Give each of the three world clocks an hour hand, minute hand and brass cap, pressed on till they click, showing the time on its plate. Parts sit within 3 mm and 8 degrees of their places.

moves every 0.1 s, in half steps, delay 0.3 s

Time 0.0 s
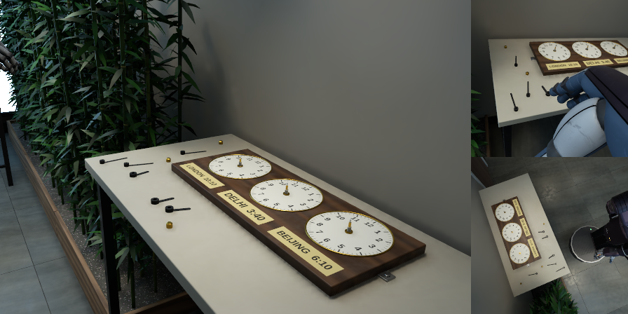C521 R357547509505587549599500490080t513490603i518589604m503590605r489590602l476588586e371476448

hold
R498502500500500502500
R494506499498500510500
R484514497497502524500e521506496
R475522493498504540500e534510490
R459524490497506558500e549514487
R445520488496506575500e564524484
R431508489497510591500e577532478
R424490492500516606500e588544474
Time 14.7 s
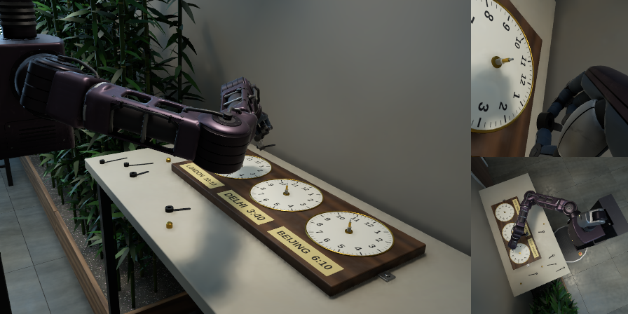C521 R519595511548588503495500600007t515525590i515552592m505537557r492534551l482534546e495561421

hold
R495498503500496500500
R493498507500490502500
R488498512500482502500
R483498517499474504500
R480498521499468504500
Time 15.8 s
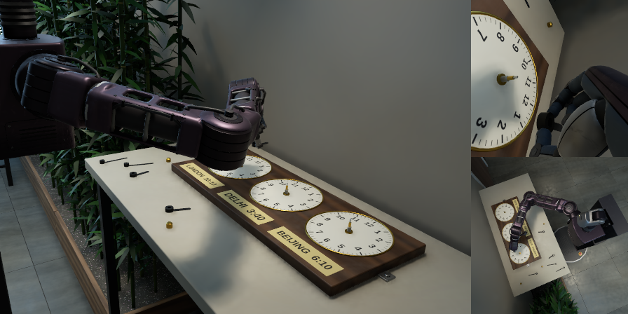C521 R516596516543589513471500596007t515525590i515552592m505537557r492534551l482534546e496560423

R477512524502460498500
R477522524503460496500
R479528523503466496500
R483530517503474496500
R488526512501482496500
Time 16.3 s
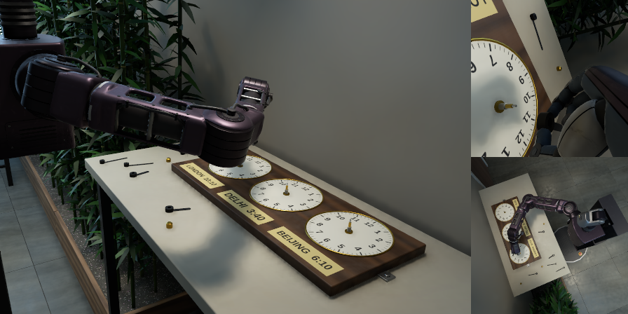C521 R510596522535589528439499579007t515525590i515552592m505537557r492534551l482534546e496562429

R493520507501490496500
R493510503
R496502501500498500500
hold
hold
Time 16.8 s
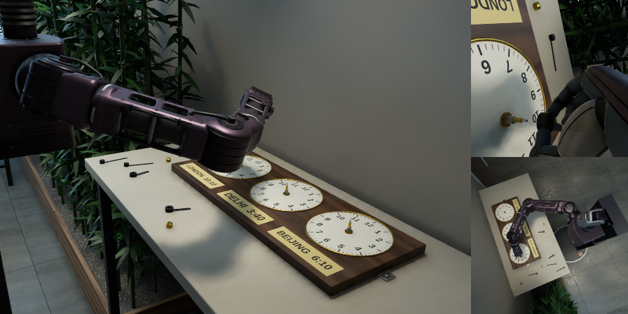C521 R506603527531588537424500565007t515525590i515552592m505537557r492534551l482534546e495566434

hold
R498500500500496500500
R498504498500486500500
R499508496500478500500
R499510496500476500500
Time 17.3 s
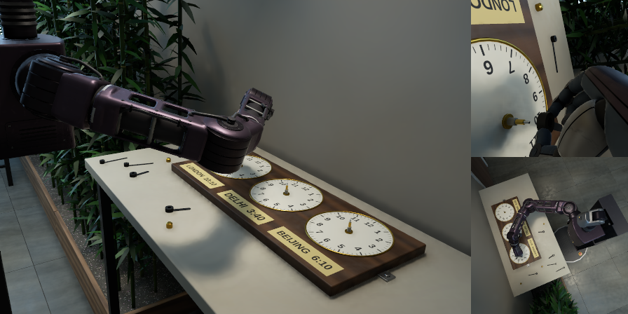C521 R506604527531588537423500564007t515525590i515552592m505537557r492534551l482534546e495567434

R498510498500482500500
R496510499
R496512499
R498512500
R498512500
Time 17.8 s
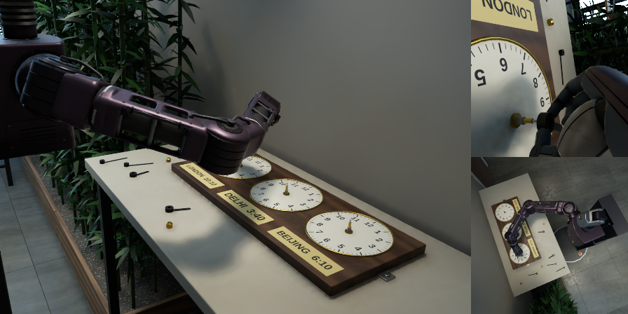C521 R506606526524588542414499551007t515525590i515552592m505537557r492534551l482534546e495568436

R498510500
R498510500
R498510502
R498512502
R498512500
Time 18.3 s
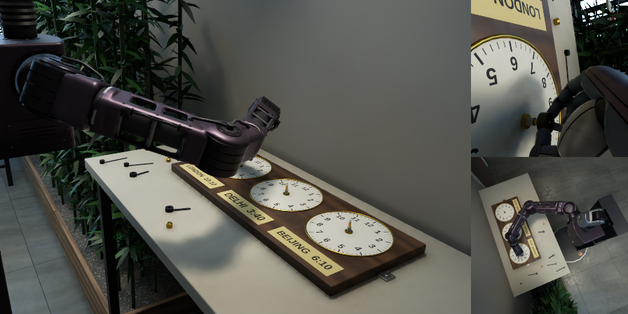C521 R506609526524588542414499551007t515525590i515552592m505537557r492534551l482534546e494570436

R498510500
R498508500
R498506502
hold
hold
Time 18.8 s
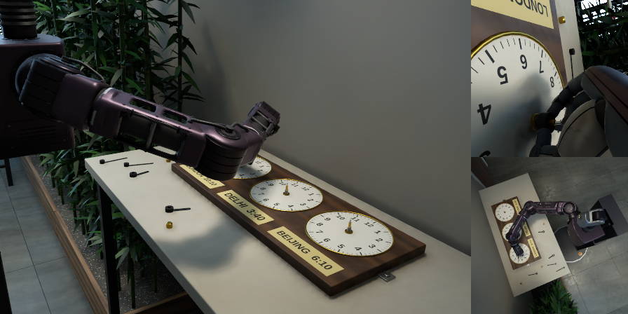C521 R506612526524588542414499551007t515525590i515552592m505537557r492534551l482534546e494571437

hold
R498500500t499502499
Rr500501499
Ri501496498
Rl500500499
hold
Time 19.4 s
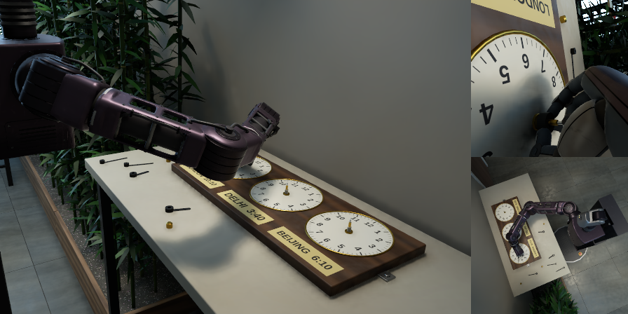C521 R506612526524588542414499551007t515525590i515552592m505537557r492534551l482534546e494571437

Rt500501500i500497499m500499500
Ri500499500m501500500l500500501
Rt500499500i500501500m500501500l500500501
Rt500497500i500503500m500501500
hold
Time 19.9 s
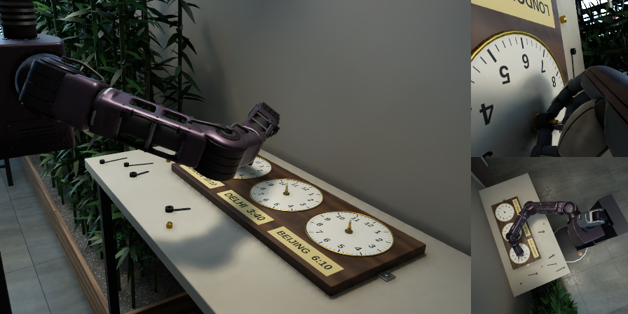C521 R506612526524588542414499551007t514525590i515552591m505537557r492535550l482534545e494571437

Rm500499501
Rt500501500
R498498500t500501500
R500494500498500500500
R500490500488500508500
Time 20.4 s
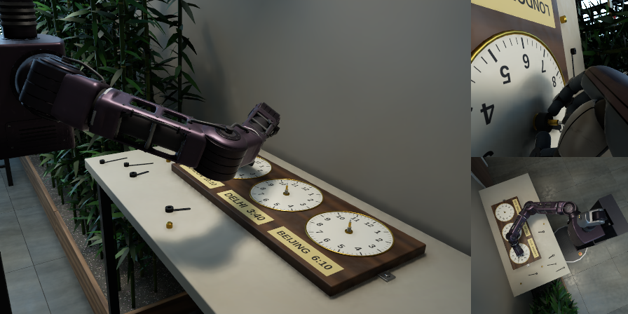C521 R506612526524588542414499551012t514522591i515555592m505538556r492535550l482534546e494571437

R499486504479498514500i500501500m500500501r500500501l500500501
R497488506474498519500
R497492504474498519500m500500502r500499502l500500501e505472550
R500498502474498519500m500500503r500499503l500500501e504466552
R500498502474500518500m500500503r500499503l500500501
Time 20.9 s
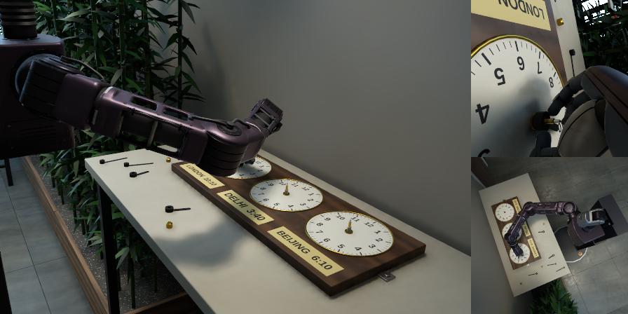C521 R506611525521590537414499551010t514523591i515555592m505537557r492535550l482534546e494569440

R498498502484500511500m500500503l500500501
Rr500500502l501499502
R498498500
hold
Rt500501500i500499500
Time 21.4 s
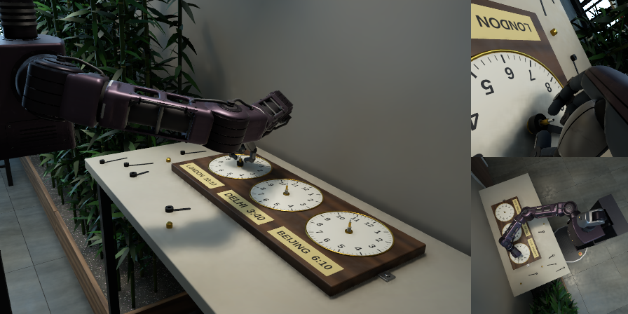C521 R506610526505599516414496550011t514523591i515556592m505537561r492534554l481534548e495563452

Rt500505500i500495500e502492500
hold
hold
hold
Rt500498499i500498499
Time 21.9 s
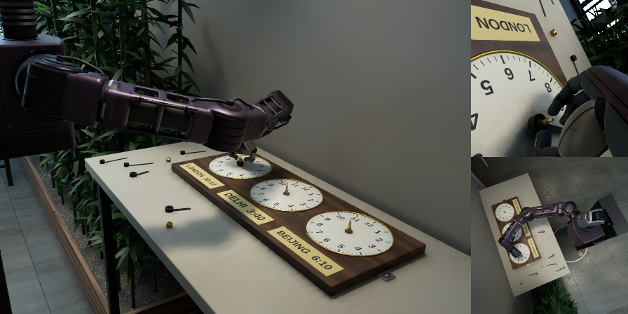C521 R506610526504599515414496550008t514524591i515554592m505537562r492534556l482533550e495563452

Rt501500499i501496498m500500498r500500498l500500499
Rt500498500i500499500m500499500r499500500l500500501
Rt500502499i500498499m500500499r500500499l500500499
Rt500501500i500500501m500500501r500500501l500500501
R498498502t500503499i500498499m500500499r500500499l500500499e502490500
Rt500501501i500502501m500500501r500500501l500500501e502486498
hold
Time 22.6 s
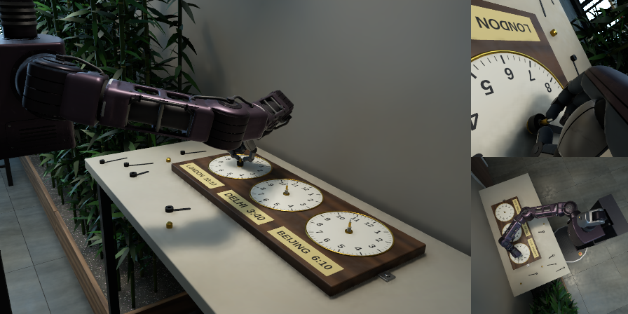C521 R506610525504599515414496550003t514527590i515549591m505536561r491534555l482533550e495562452

R498500500
Re502488500
R498504502
R498508502
R498512502
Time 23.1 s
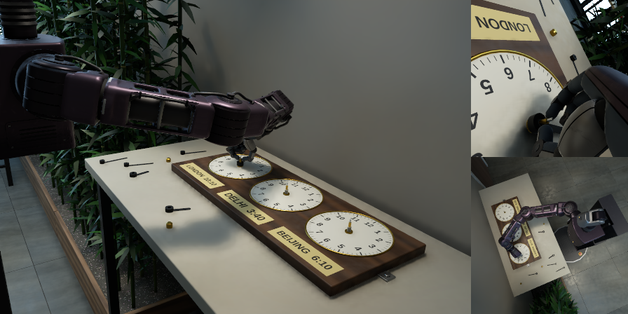C521 R506610526504599515414496550002t515528590i515550592m505536562r492534556l482533550e495561452

R498512500
R498514500
Ri499500501
hold
Rt501501500i500499500r500500499l500500499
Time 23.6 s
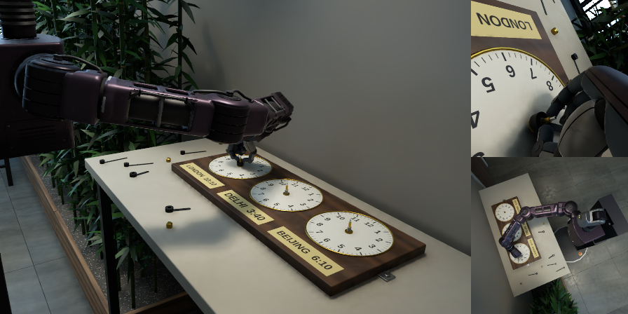C521 R506611526504599516414496550002t514528590i515550591m505536562r492534556l482533550e495560453

Rt500503500i500498500m500500498r500500497l500500498
R498514500m500500497
R498516500t500501501r500500497l501500498
R498520500i500500501m500500497l501500498
R498524500
R498528500m500500497r500501498l500500498
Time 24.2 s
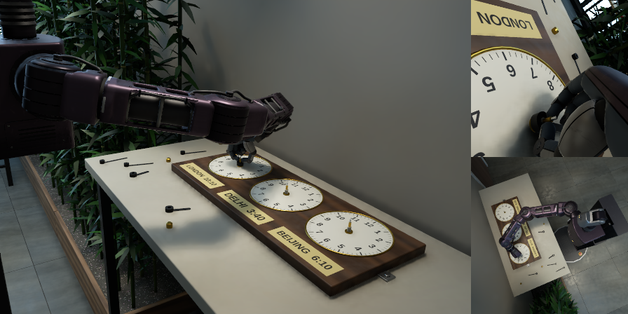C521 R506612526504599516414496550000t514531588i516548589m505536560r492534553l482533548e495560453

hold
hold
hold
R498518498t501500502i500500502l500501500
R498506498t500500501i500500501l500501500
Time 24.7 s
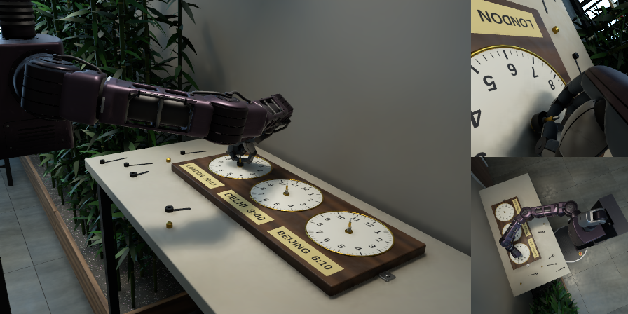C521 R506612526504599516414495550000t514532587i516547588m506537557r492534551l482533546e495561453

R496486499t500499500i500501500l500499500
R492462499502498498500t500496501i500503500l500499500
R474438499509496496500t499494501i499506500m500500501
R451428501514492492500t500492503i499507502m500500503r500500502l500500501e512468458
R424436502520488490500t501493502i499507503m500500505l500500503e511472451
R404452504523486486500t501495502i499505503e507482451
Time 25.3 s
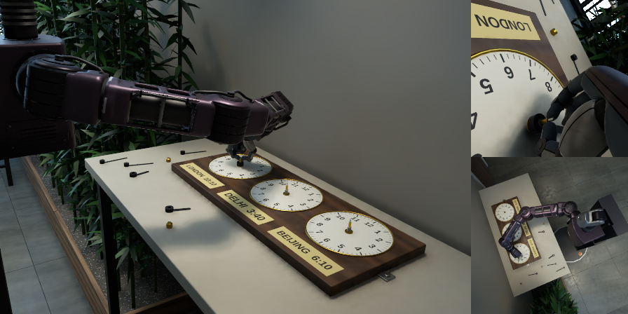C521 R506610526504599516413495550000t513531587i516548588m506536556r492535550l482533545e496559452

R389472505523484484500m500500503r500500502l501500503e504494460
R380486508521482484500e502494480
R376494509515482487500r500500502
R374498509511482486500t500499500l500500501
R376500509506482489500
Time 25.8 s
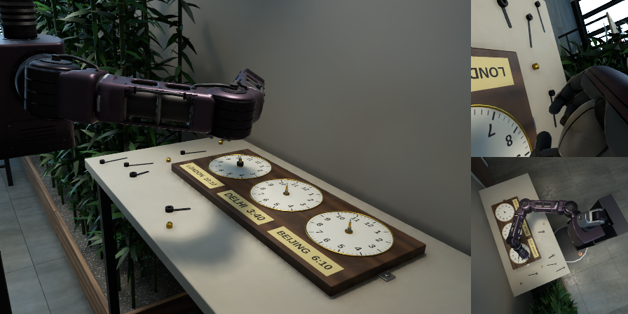C521 R487596527512594533408498540013t514522590i515557591m505536561r492535553l482533549e498554441

R376500509502482490500r500499501
R378500509499482494500m500500501
R378500509496482497500e485488579
R380500510496480501500e480494582
R380502510497480504500e474500585
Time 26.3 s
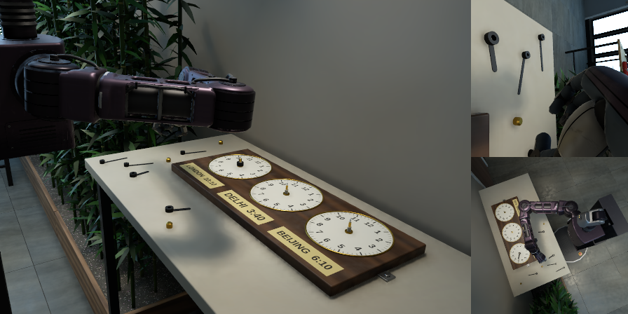C521 R459595529516589542404505527014t514521590i514558591m505536562r492535555l482533550e498552447

R382512510499480506500
R384520509503480507500
R399534507504480509500
R417544507504484509500
R442548503505490507500
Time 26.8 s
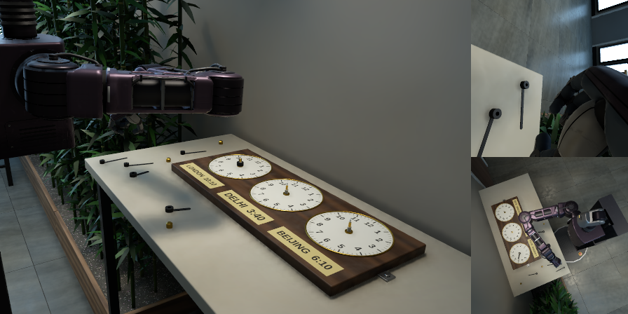C521 R426596531509590543401506509014t514521590i514558591m505536563r492534555l482533550e492551467

R465542502504494503500
R484532501
R496522501
hold
hold
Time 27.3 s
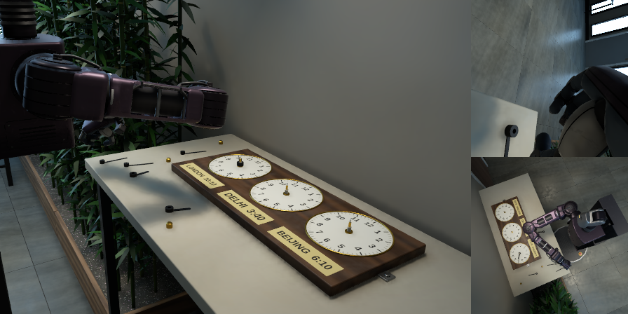C521 R407606533499589546400500497014t514521590i514558591m505536563r492534555l482533550e485562478

hold
R499510504
R499522508
R499534514
R501538518
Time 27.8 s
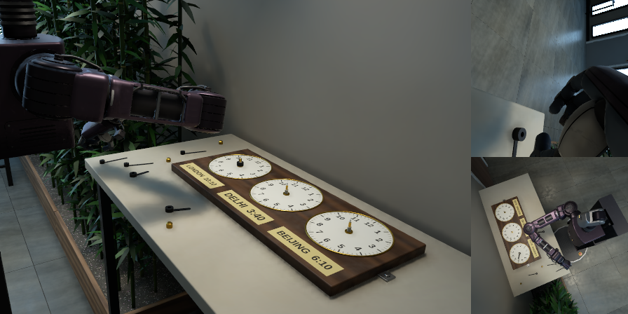C521 R407609533499589546400500497014t514521590i514558591m505536563r492534555l482533550e484564478

R499534516
R498526512
R498518510
R499512508
hold
